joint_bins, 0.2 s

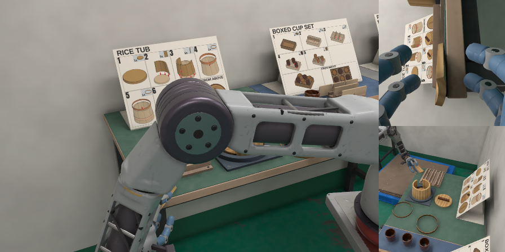R joints -7 72 86 -61 102 -20, 790 -154 5, -40 -92 0, -1 0 -100, 56, tips 19 -39 146, 18 33 146, -18 33 146, -18 -33 146. Torso joints 360. Camera 723 543 562, -1 -90 -44, -100 4 -5

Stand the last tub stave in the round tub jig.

128 128 128 128 128 128 128 128 126 128 128 134 129 128 124 130 128 132 130 128
